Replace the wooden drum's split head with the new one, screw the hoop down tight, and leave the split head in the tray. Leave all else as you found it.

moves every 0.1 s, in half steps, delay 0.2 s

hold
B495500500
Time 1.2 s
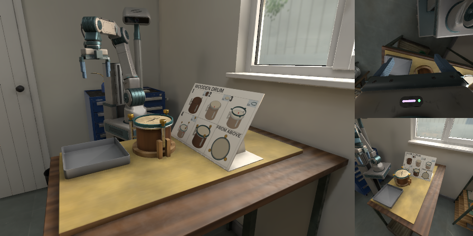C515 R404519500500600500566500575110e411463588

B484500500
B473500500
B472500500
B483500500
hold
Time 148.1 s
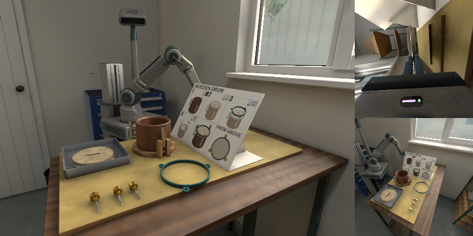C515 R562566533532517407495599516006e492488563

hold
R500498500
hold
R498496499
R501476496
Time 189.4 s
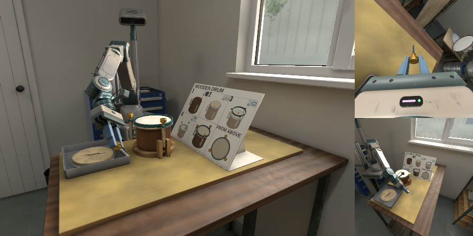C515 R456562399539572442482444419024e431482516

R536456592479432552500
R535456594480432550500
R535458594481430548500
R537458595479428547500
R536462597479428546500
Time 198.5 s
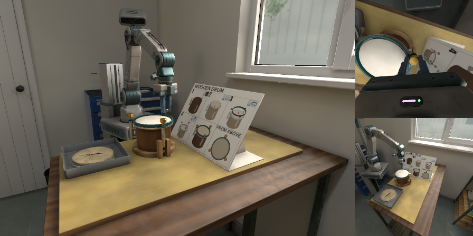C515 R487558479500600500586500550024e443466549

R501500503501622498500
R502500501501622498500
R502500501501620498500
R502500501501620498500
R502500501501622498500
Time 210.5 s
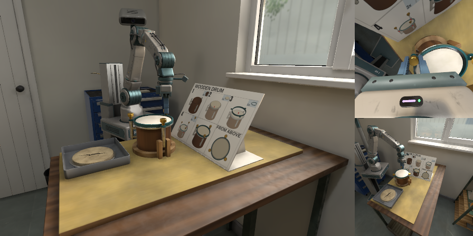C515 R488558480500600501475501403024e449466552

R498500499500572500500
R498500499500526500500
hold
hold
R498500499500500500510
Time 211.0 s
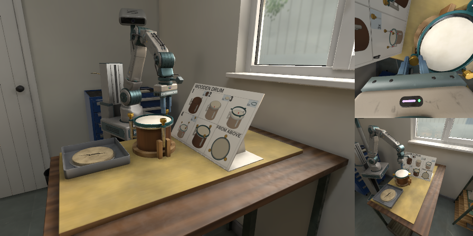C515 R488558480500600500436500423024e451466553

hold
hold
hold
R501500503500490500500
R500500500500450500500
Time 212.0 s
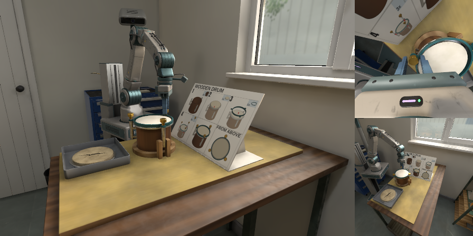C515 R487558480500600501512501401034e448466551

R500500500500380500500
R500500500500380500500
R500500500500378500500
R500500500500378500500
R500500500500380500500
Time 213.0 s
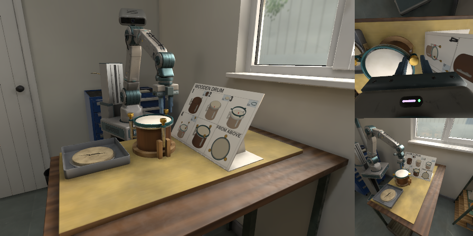C515 R487558480500600501570499571034e442466548

R500500500500380500500
R500500500500378500500
R500500500500378500500
R500500500500388500479
R500500500500430500500
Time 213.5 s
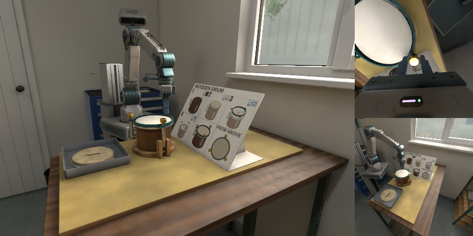C515 R487558480500600500466500594034e439466546

R500500500500474500500
hold
R500500500500508500500
R500500500500550500500
R500500500500596500500
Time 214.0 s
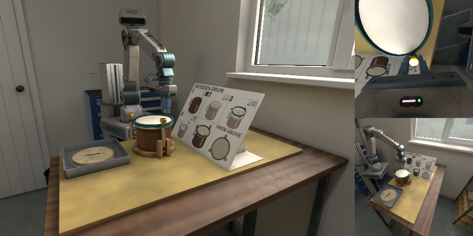C515 R487558480500600500444500583024e439466545

R500500500500616500500
R500500500500620500500
R501500498500622500500
R501500498500622500500
R501500498500620500500
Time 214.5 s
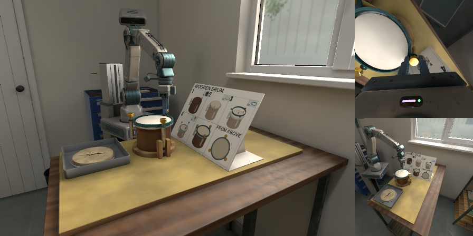C515 R487558480500600501546500589024e442466547

R501500498498620499500
R501500498498622499500
R499500497500622500500
R499500497501622498500
R499500497498620499500
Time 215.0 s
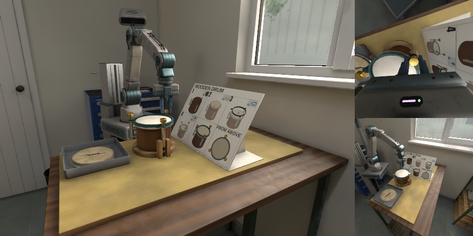C515 R487558480500600501600500497024e445466549

R499500497498620499500
R499500497498622499500
R499500497499622497500e503500503
R498500499499622497500
R498500499498622499500
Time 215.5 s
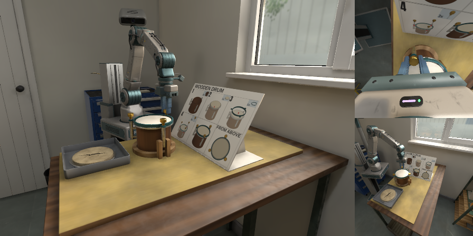C515 R488558480500600501541501409024e447466551

R498500499500620500500
R498500499500620500500
R498500499500614500500
R498500499500572500500
R498500499500526500500
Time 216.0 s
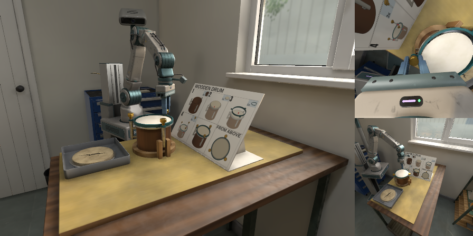C515 R488558480500600500440500420024e450466552

hold
hold
R498500499500500500510
hold
hold
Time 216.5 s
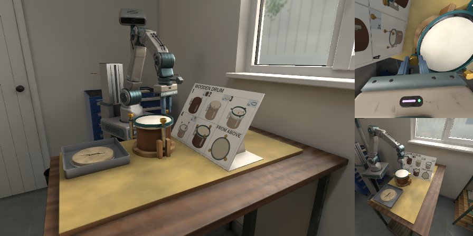C515 R488558480500600500436500423026e450466553

hold
R501500503500490500500
R500500500500450500500
R500500500500406500500
R500500500500384500500
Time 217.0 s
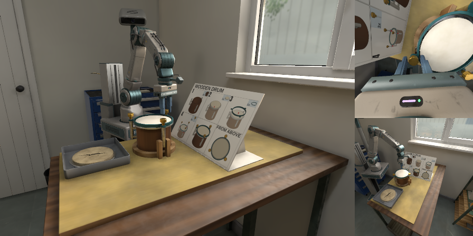C515 R487558480500600500457500410034e450466552

R500500500499378502500
R500500500500378500500
R500500500500378500500
R498500499500380500500
R500498500500380500500
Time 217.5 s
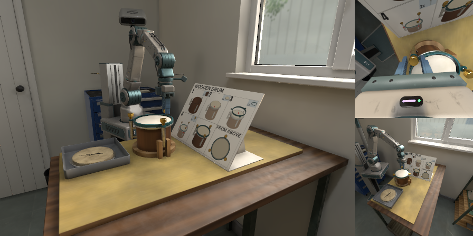C515 R487559480500600500554500416034e447466551

R500498500500378500500
R500500500500378500500
R500500500500380500500
R500500500500380500500
R500500500499378502500
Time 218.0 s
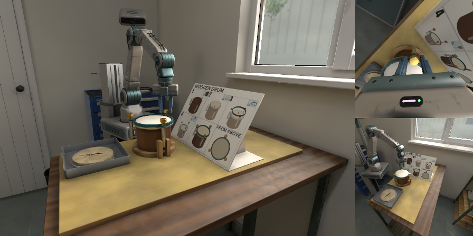C515 R487558480500600500597500522034e444466549

R500500500499378502500
R500500500500380500500
R500500500500380500500
R500500500500378500500
R500500500500378500500
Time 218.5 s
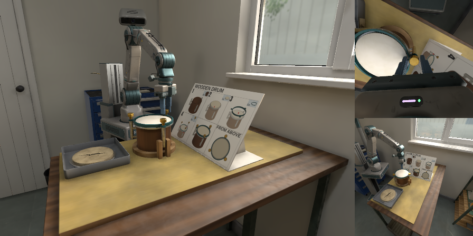C515 R487558480500600500533500594034e441466547

R500500500500380500500e483502489
R500500500499388502479
R498500499499428502500
hold
R500500500500496500500
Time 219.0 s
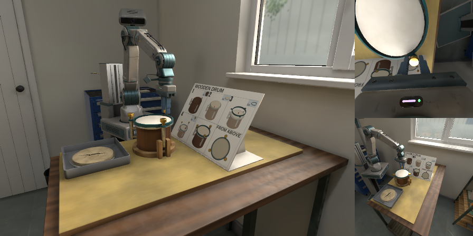C515 R487558480500600500440500580024e438466545

R500500500500508500500
R500500500500550500500
R500500500500596500500
R500500500501618498500
R500500500501620498500
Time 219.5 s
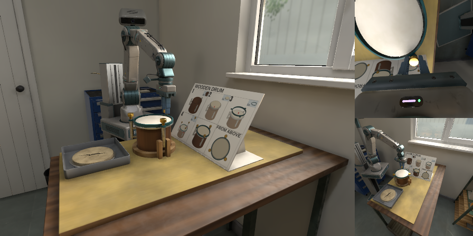C515 R487558480500600500470500595024e439466546

R501500498500620500500
R501500498500622500500
R501500498500622500500
R501500498500620500500
R499500497500620500500
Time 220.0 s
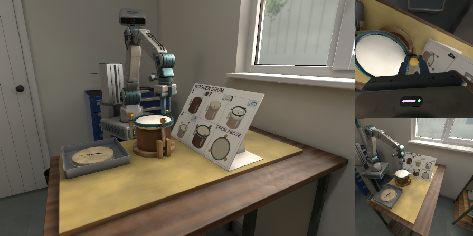C515 R487558480500600501573500568024e442466548

R499500497498622499500
R499500497498622499500
R499500497500622500500
R499500497501622498500
R499500497500622500500
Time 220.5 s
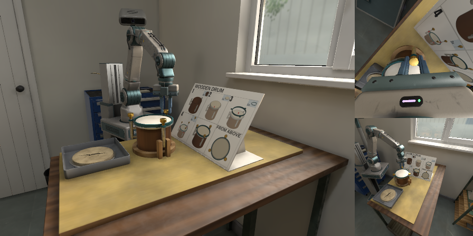C515 R488559480500600501589500454024e445466550

R497500497498620499500
R496500499498620499500
R496500499500622500500
R496500499500622500500
R498500499500622500500
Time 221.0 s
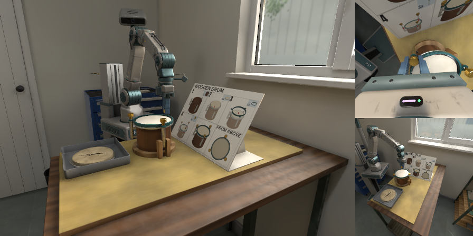C515 R488559480500600501508501400024e448466551

R498500499500614500500
R498500499500572500500
R498500499500526500500
hold
hold
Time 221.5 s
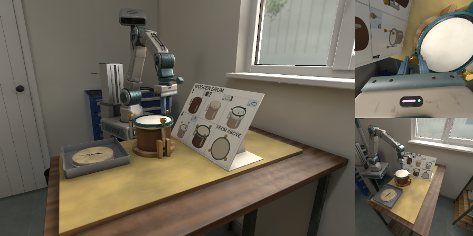C515 R488559480500600500436500423024e451466553

R498500499500500500510
hold
hold
hold
R499500502500472500500
R500500500500424500500
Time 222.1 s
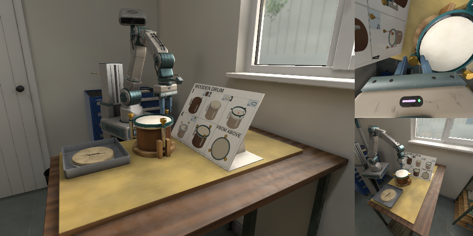C515 R487559479500600500436500423034e451466553

R500500500500392500500
R500500500500382500500
R500500500500380500500
R500500500500380500500
R500500500500380500500
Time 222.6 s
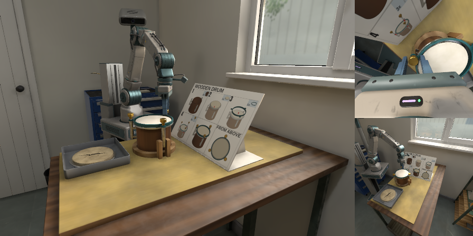C515 R487559480500600501522500402034e448466551

R500500500500378500500
R500500500500378500500
R500500500500380500500
R500500500500380500500
R500498500500380500500
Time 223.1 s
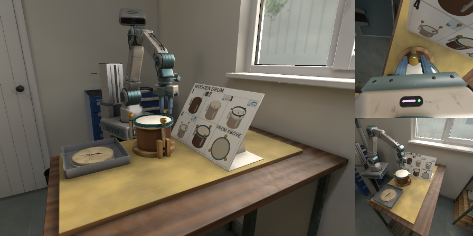C515 R487559480500600501594500467034e445466549

R500498500500380500500
R500500500500380500500e482498491
R500500500500378500500
R498500499500378500500
R500500500500380500500
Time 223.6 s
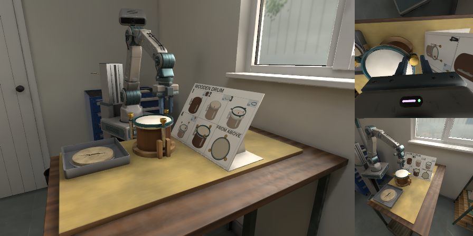C515 R487559480500600501571499570034e442466547

R500500500497380501500
R500500500497380501500
R500500500500380500500
R500500500502406501479
R500500500500454500500
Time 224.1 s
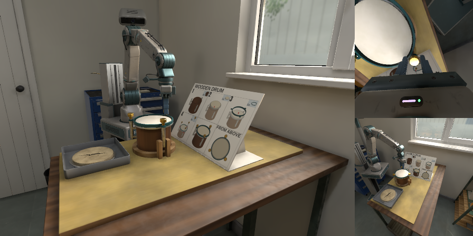C515 R487559480500600500458500591034e439466545

R500500500500488500500
hold
R500500500500528500500
R500500500500574500500
R500500500500608500500
